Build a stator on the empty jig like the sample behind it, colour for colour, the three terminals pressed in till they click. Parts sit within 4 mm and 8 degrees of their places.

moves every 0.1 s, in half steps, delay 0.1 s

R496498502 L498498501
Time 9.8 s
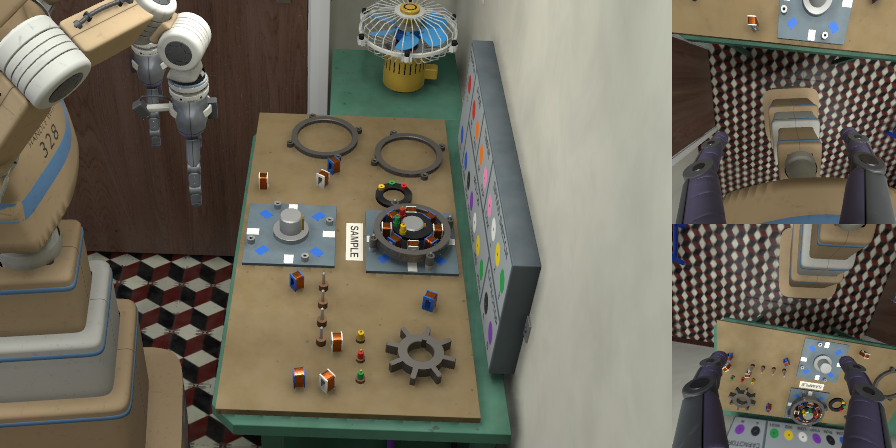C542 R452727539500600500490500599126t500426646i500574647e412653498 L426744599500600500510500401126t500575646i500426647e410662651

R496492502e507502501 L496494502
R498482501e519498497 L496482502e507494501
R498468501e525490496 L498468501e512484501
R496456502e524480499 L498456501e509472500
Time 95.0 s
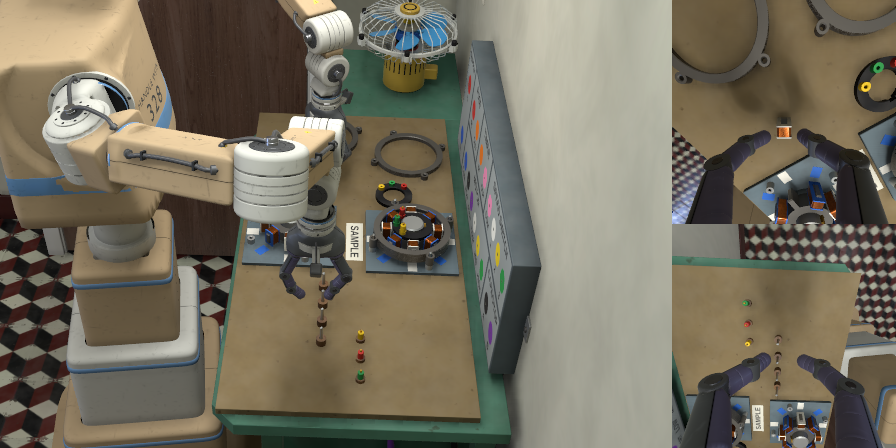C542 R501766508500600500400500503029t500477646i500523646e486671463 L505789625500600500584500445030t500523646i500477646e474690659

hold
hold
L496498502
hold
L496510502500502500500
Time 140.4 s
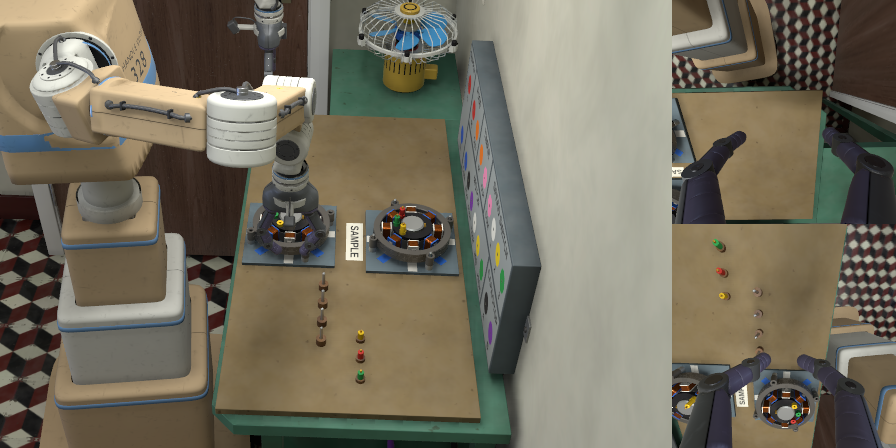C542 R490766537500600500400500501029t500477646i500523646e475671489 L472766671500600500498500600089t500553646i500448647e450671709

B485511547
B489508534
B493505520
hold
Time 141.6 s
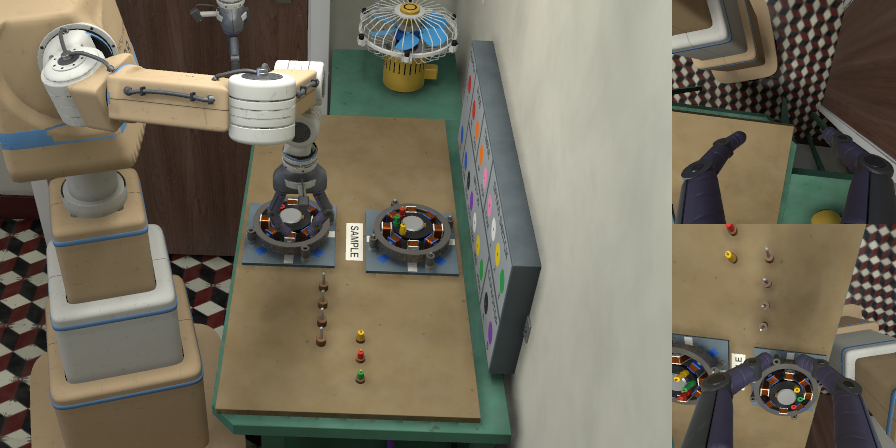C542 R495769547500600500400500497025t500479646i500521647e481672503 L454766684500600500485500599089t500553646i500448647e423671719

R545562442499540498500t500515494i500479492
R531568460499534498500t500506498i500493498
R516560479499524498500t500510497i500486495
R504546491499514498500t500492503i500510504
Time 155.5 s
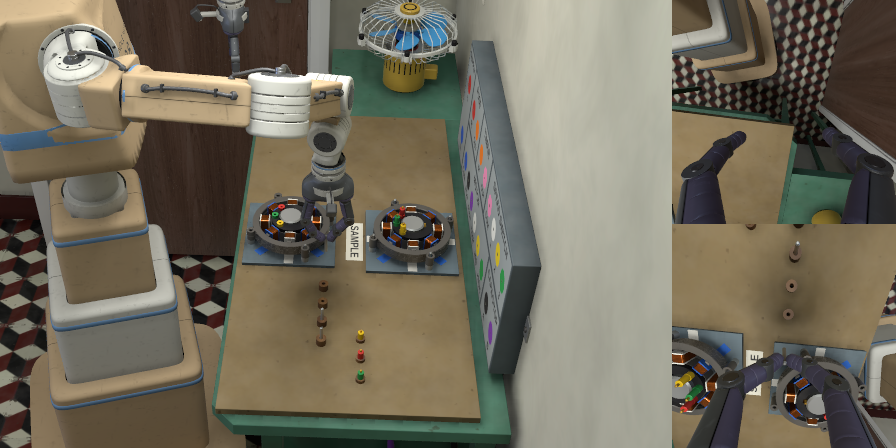C542 R506779561500600500400500495001t500492646i500509646e486681517 L454766684500600500485500599089t500553646i500448647e423671719

R504486597500482500500
R504490592500484500500
R503498586502484499500
R504506570502488499500
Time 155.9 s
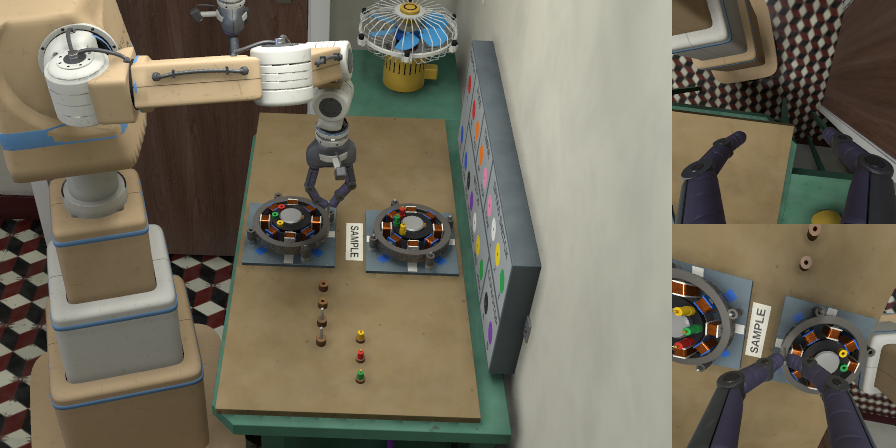C542 R507777582500600499402499482001t500492646i500509646e486681538 L454766684500600500485500599089t500553646i500448647e423671719

R501514547502494499500
R498520523502496499500
R499514507
hold
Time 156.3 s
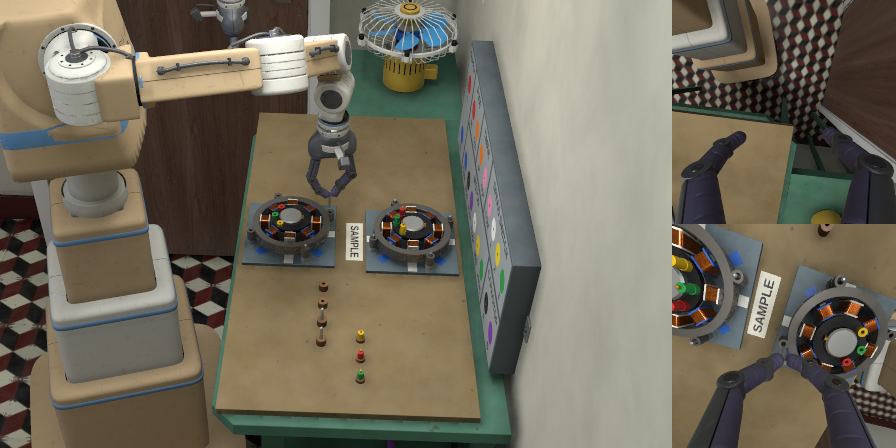C542 R508781591499600500403499476001t500492646i500509646e484684550 L454766684500600500485500599089t500553646i500448647e423671719

hold
hold
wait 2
R497498495
hold
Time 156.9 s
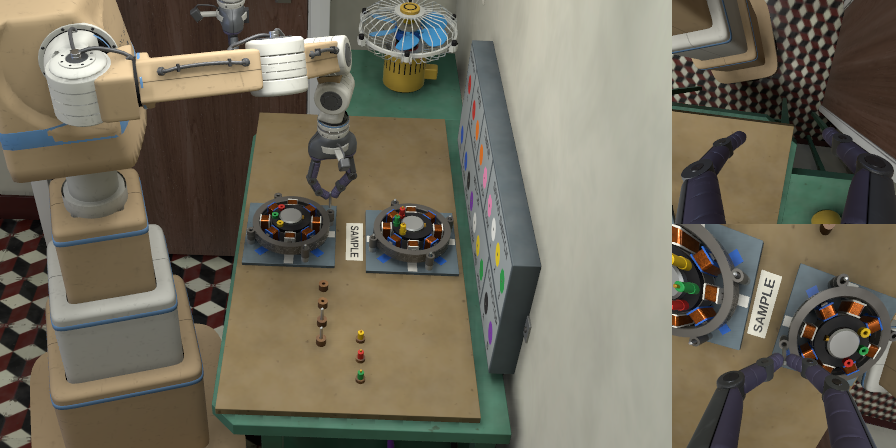C542 R508781591500600500403500476001t500492646i500509646e484685550 L454766684500600500485500599089t500553646i500448647e423671719

hold
hold
R499502494501500502500
R503506492502500504500
R501510493
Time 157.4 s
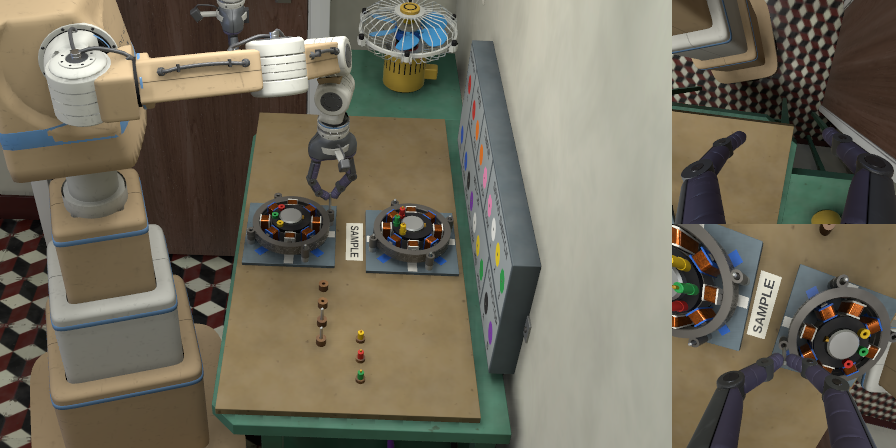C542 R508782591499600500403499476001t500492646i500509646e484685549 L454766684500600500485500599089t500553646i500448647e423671719

R498512496
R496514497
R495516498
R495518498
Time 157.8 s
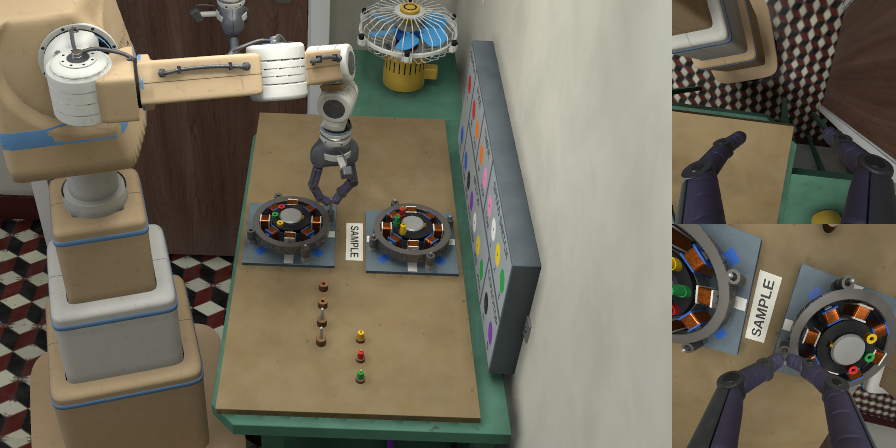C542 R509785590498600501403498476001t500492646i500509646e483687550 L454766684500600500485500599089t500553646i500448647e423671719

R497518499
R497514499
R498510496
hold
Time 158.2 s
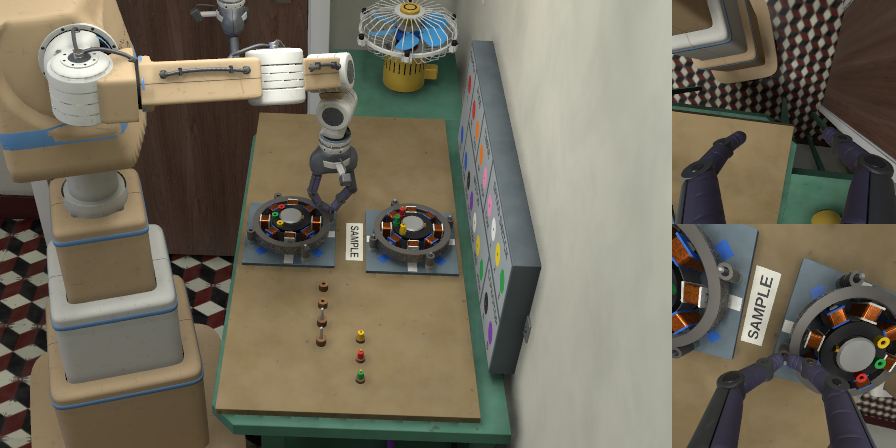C542 R508789591498600501403498476001t500492646i500509646e483690551 L454766684500600500485500599089t500553646i500448647e423671719

hold
hold
Rt500503499i500496499
Rt500499500i500499500
Rt500498500i500502500
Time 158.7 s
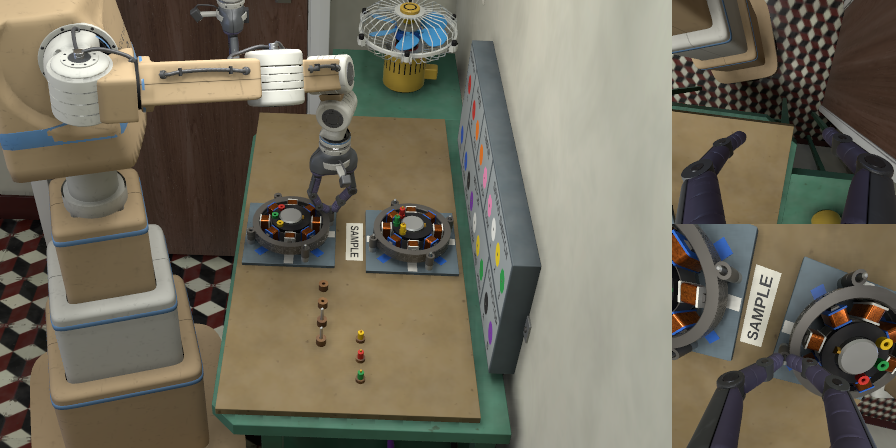C542 R508790590498600501403498476001t500492646i500509646e483691551 L454766684500600500485500599089t500553646i500448647e423671719

Rt500496500i500504500
Rt500491499i500509500
Ri500511501
Rt500496500i500511501
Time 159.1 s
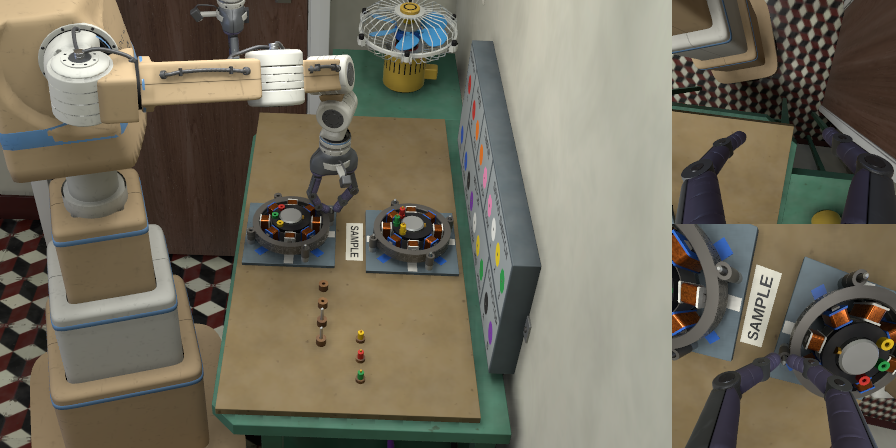C542 R509790590498600501403498476009t500486646i500512646e483691551 L454766684500600500485500599089t500553646i500448647e423671719

Ri500509501
R497488490500502500500i500507501
R496472478500504500500
R495466449500508500500i500497501e514468448
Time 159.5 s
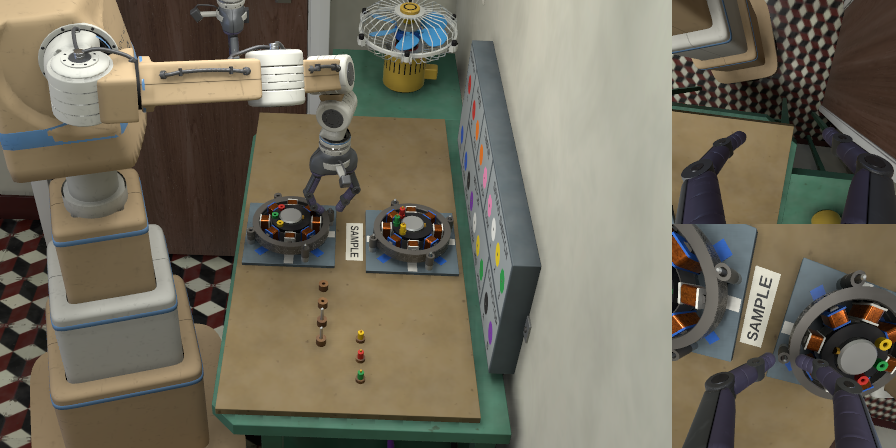C542 R508789590498600501403498477023t500482646i500522646e483690550 L454766684500600500485500599089t500553646i500448647e423671719

R493472414500516500500i500495500
R493482392500524500500i500495500
R492488381500528500500i500497500
R491490379500528500500
